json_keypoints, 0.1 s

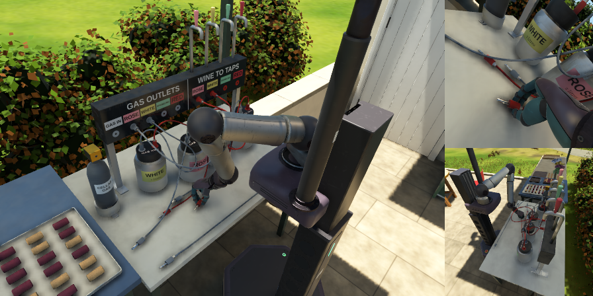R 354 193 17, -2 5 -100, 98 19 -1, 10, tips 14 34 124, 24 59 126, 6 59 125, -10 41 58, -21 41 53. Base. Camera -287 766 993, 53 -57 -62, -70 -71 5
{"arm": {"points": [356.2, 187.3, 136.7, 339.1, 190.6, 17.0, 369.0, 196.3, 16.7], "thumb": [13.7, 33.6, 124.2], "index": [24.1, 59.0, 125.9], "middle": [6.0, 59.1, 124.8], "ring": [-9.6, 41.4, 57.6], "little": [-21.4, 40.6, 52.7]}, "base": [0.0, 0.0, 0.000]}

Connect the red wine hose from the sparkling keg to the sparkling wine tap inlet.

{"arm": {"points": [343.2, 183.5, 166.7, 324.2, 189.0, 47.9, 344.1, 190.8, 46.5], "thumb": [17.7, 60.5, 113.2], "index": [21.1, 43.0, 119.9], "middle": [5.6, 47.3, 119.6], "ring": [-10.6, 42.2, 56.1], "little": [-21.2, 41.0, 51.2]}}
